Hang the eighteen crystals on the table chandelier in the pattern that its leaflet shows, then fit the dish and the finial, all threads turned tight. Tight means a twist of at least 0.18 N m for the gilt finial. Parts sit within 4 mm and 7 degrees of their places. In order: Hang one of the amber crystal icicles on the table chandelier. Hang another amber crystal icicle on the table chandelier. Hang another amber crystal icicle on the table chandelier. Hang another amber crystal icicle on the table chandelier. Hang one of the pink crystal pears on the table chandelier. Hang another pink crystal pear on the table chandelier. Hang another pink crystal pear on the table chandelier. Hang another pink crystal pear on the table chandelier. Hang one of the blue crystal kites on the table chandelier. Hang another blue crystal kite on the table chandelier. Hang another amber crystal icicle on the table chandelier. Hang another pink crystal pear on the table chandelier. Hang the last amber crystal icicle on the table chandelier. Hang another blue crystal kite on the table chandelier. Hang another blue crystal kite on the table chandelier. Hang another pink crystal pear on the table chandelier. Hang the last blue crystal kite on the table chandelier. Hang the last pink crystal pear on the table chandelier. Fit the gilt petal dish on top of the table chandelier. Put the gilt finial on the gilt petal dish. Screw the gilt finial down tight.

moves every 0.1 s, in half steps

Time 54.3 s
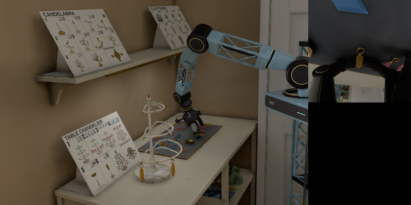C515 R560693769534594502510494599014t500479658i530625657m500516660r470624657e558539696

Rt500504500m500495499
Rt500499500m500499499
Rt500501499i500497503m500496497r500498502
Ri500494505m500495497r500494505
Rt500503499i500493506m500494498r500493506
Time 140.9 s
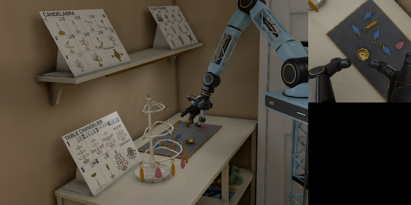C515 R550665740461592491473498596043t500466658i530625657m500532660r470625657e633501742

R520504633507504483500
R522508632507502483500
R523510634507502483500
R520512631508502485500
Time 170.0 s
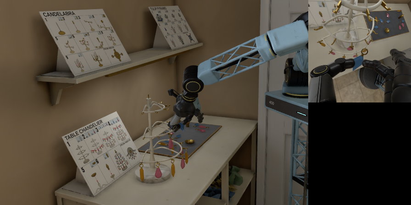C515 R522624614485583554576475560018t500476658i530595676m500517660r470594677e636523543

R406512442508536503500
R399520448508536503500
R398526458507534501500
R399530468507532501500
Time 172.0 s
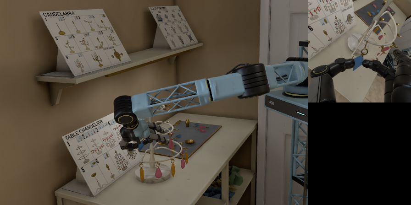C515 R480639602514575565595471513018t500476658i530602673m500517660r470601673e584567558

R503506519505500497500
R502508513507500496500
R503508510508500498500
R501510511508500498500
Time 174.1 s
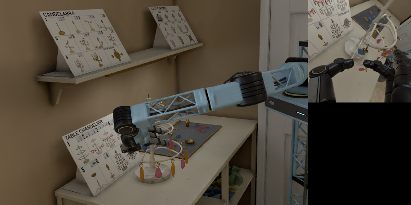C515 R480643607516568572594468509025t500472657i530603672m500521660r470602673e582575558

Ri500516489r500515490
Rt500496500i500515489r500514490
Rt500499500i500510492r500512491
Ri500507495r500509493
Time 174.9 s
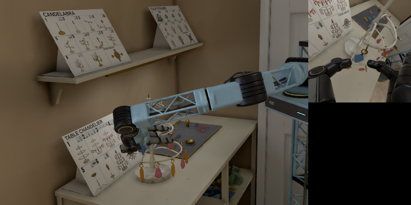C515 R480643607516568572594468509040t500467658i530625657m500530661r470623659e582575558

Rr500503497
hold
hold
hold
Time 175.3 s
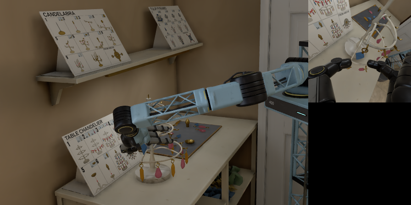C515 R480643607516568572594468509040t500467658i530625657m500530661r470622659e582575558

hold
hold
hold
hold
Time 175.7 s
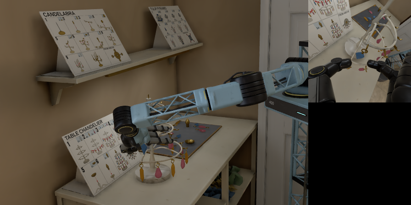C515 R480643607516568572594468509040t500467658i530625657m500530661r470622659e582575558

hold
hold
hold
hold
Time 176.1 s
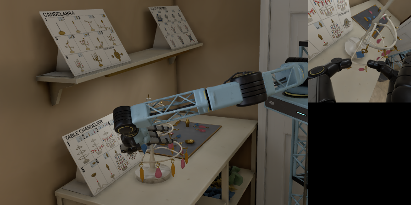C515 R480643607516568572594468509040t500467658i530625657m500530661r470622659e582575558

hold
hold
hold
hold
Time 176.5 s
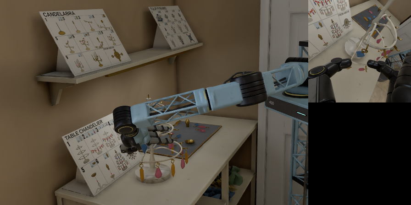C515 R480643607516568572594468509040t500467658i530625657m500530661r470622659e582575558

hold
hold
hold
R499494494
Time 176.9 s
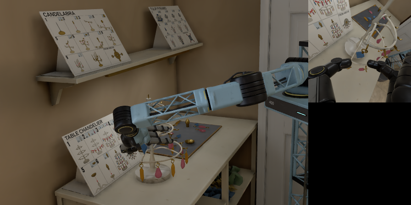C515 R480643607516568572594468509040t500467658i530625657m500530661r470622659e582575558

R500486487
R504474478498494501500
R514464475496486500500e542470468
R535456485492478497500e567450450
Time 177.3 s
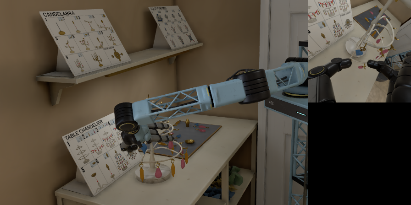C515 R481639603513569571594468513040t500467658i530625657m500530661r470622659e586571556

R554454500487472496500e587428442
R565454517484468495500
R572456526483466493500
R575462534483464493500e596402469
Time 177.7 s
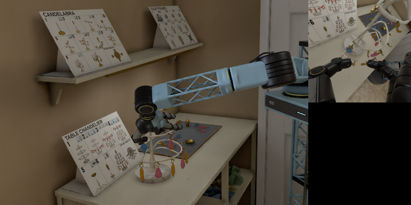C515 R493630605501576565587467537040t500467658i530625657m500530661r470622659e605554545

R576466540484462490500e588402482
R575468545483462488500e577390501
R570470550485462488500
R567476551486462487500
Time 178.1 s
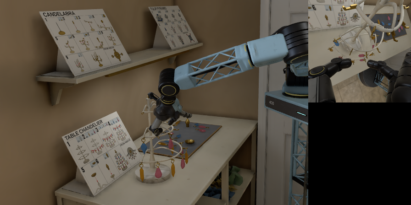C515 R507624613490584554571468563040t500467658i530625657m500530661r470622659e620531545

R564480551487462488500
R558484549489462488500
R556486552491462487500
R554488553491462487500
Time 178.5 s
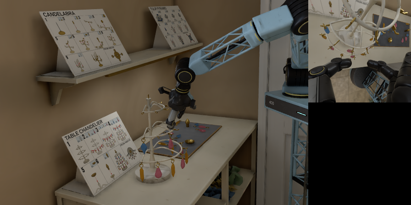C515 R520621623484589544547468582040t500467658i530625657m500530661r470622659e627508556

R552490554490460485500
R550490558492458484500
R547494561493454486500
R547496561495452485500
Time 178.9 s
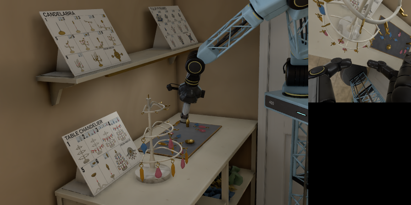C515 R530619635482593533517470594040t500467658i530625657m500530661r470622659e629487576

R545500567496450484500
R542502570496448484500
R537506569496446484500
R531506565497450486500
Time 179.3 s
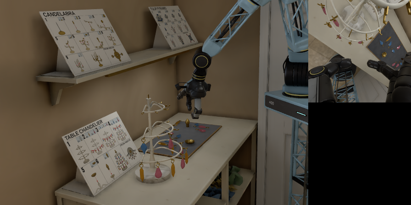C515 R539620648482595524477472593040t500467658i530625657m500530661r470622659e627472601

R526510561501452488500
R521512554502456490500
R517512552502458490500
R516512553502460490500
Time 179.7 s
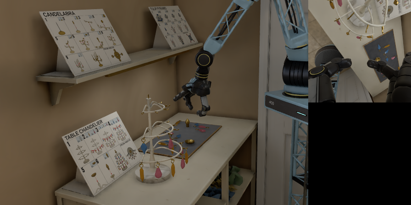C515 R543622660482597519446474580040t500467658i530625657m500530661r470622659e624467618

R514514549503460492500
R510514546501462493500
R507516546502464495500
R507516546504464494500
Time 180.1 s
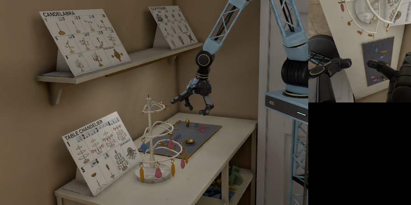C515 R545625670483597516425476561040t500467658i530625657m500530661r470622659e620465630

R507516544504462494500
R504518543502464495500
R502520544503464496500
R499520543503464496500
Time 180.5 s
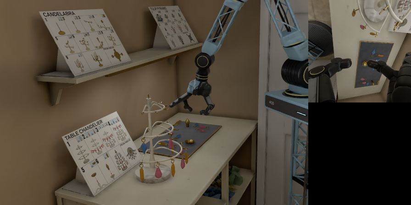C515 R546629679483597514410479539040t500467658i530625657m500530661r470622659e616466641

R499520543503462496500e476508546
R498524548504458495500e471512544
R495528552505454497500e468514548
R492528551504458498500e470516551
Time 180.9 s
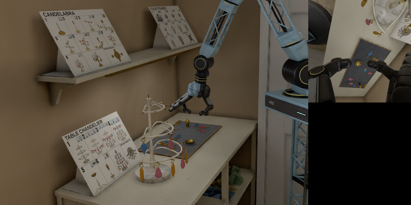C515 R546634688482598512402481509040t500467658i530625657m500530661r470622659e610468650

R492526547504462498500e474516551
R490526543504462498500e479516556
R490526541504462500500
R490528541504462500500
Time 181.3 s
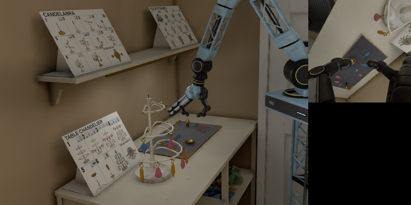C515 R544640698481598510403483482040t500467658i530625657m500530661r470622659e605471662

R488528542504462500500
R486530543504460500500
R483532547503460501500
R481536550503458501500
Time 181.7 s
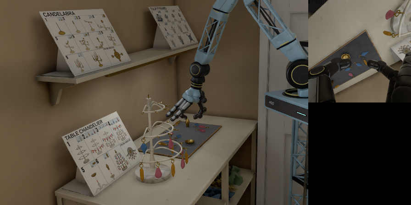C515 R541646707479598507412485454040t500467658i530625657m500530661r470622659e602476677

R478540554505454502500
R474544556505450502500
R470550560506446504500
R466556565506442504500
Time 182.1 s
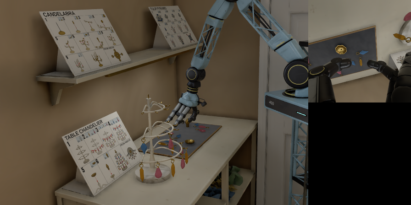C515 R536655718477597504434487426040t500467658i530625657m500530661r470622659e599485696

R460560567505440506500
R457562566505442506500
R457564569506442508500
R453568566505442511500
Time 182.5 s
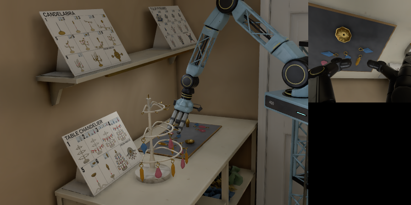C515 R527668732474597497471490405040t500467658i530625657m500530661r470622659e599500719

R450570566504444512500
R450568566504448512500
R457558556504458512500
R467546541504468512500e519576564
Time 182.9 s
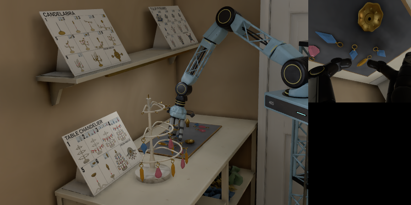C515 R517682745471595490509492401040t500467658i530625657m500530661r470622659e603521741

R480530526500480509500e515552542
R488518513501488506500e511532526
R494508505e506516512
R496502502501498502500e502506504
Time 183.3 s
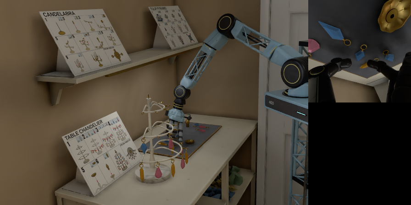C515 R514687749468594487520493402040t500467658i530625657m500530661r470622659e605529747

R500500500
hold
hold
hold
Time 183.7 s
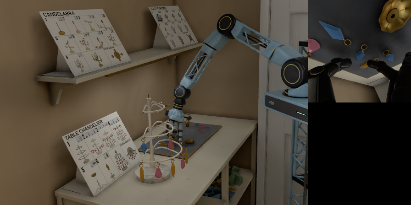C515 R514687749468594487520493402040t500467658i530625657m500530661r470622659e605529747

R498506496
R497514495
R499522494
R500524496
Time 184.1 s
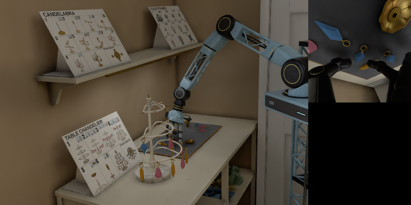C515 R514689748468594487520493402040t500467658i530625657m500530661r470622659e604531747

R500524496
R499522498
R499516498
R500510500
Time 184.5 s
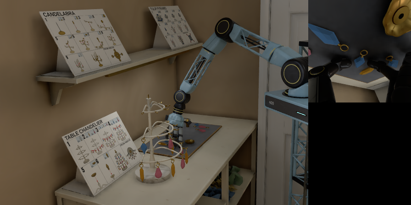C515 R513693748468594487520493402040t500467657i530625657m500530661r470622659e602534748

hold
Rt500500501
R502506499
hold
Rt500501501m500498499r500502498
Rt500504501m500494499
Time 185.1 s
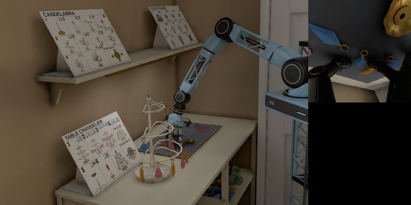C515 R513694748468594488520494402039t500468657i530625657m500530660r470622659e602534747

hold
Rt500504501m500495500
Rt500503501m500495500
Rt500503501m500496501
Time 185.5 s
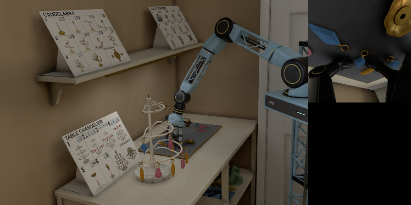C515 R513694748468594488520494402030t500471657i530625657m500524660r470621660e602534748

Rm500495501
Rt500503500m500495500
Rt500504501m500501500
R501506497
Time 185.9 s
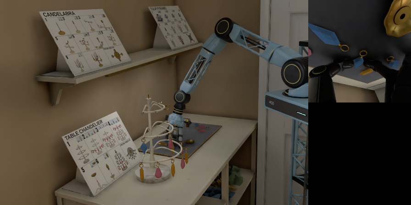C515 R513694748468594488520494402024t500473657i530625657m500520660r470621660e602534748

Rt500501500i500499501m500496498
Rt500501499i500496503m500493497r500500499
Ri500495505r500498502
Ri500495504m500495499r500497502
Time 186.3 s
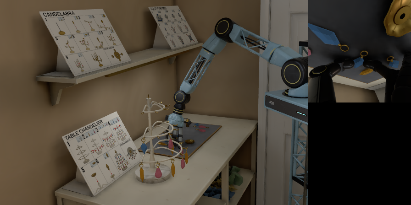C515 R513694748468594488520494402022t500474657i530621660m500519659r470619662e602534748

Rt500502500i500493506r500499501
hold
hold
Ri500498502r500501499
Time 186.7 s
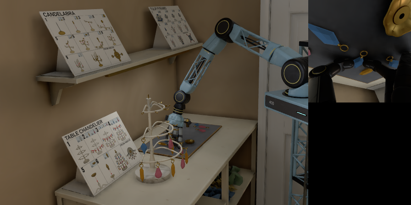C515 R513694748468594487520493402021t500474657i530618663m500518660r470617664e602535748

hold
R502504499
R502498499r500499501
R500488500r500498502
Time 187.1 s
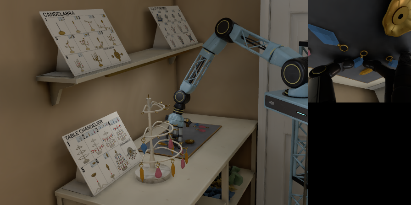C515 R514693748468594487520493402021t500474657i530617664m500518660r470617664e602534748

R500468500500504500500t500504499m500495498
R500452496501510497500t500504499m500495498r500499500
R503446480500528491500t500504499i500498501r500498501
R502448465498544483500i500497502m500495499r500497502
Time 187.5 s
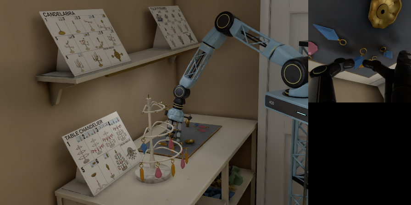C515 R514684745470595490506492401020t500475657i530613667m500517660r470614666e601526743

R502452452496554479500i500497502m500494498r500492505
R502454447493556477500t500504498i500499501m500493497r500492505
R504456442490556476500t500505498m500492496r500492505
R505458439488556477500t500506498i500501500m500491496r500492505
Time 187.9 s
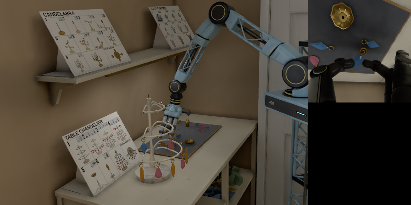C515 R515675735481598494466488407019t500475657i530609670m500517661r470605671e590512722

R505458435486556478500m500490495r500493504
R505458435484556477500i500499501e474466426
R505456435481554480500t500506497e483470439
R504458433478554482500r500497501
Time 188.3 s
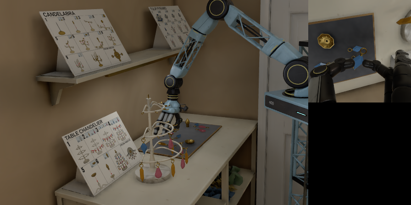C515 R516666721491599488431485429019t500475658i530608670m500517661r470599675e585504707

R506458432477554485500
R506458432475554486500
R505458430472554489500r500497501
R505458430471554492500
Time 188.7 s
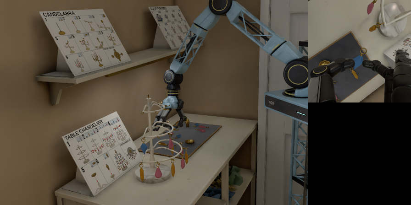C515 R517658706491596474408482465019t500475658i530608670m500517661r470596676e587498702

R507456434470554495500
R506458432470554498500
R505458435471554501500
R507460438472554503500
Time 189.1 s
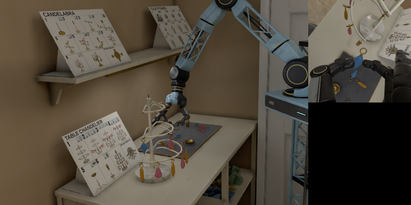C515 R518649692479590461402480506019t500475658i530608670m500517661r470595676e594492703

R506460441474556506500
R506462445475554508500
R504468455478548509500
R504474464482540509500
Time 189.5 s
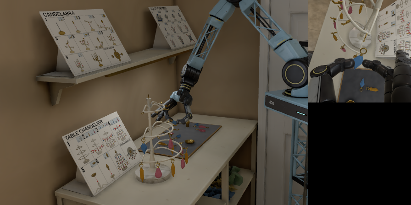C515 R518642682460582459412479543019t500475658i530608670m500517661r470595676e606487710

R503484476488530506500
R503490487492518506500
R501496493t500505497i500499500m500492496
R500498500498502501500t500503498m500495497
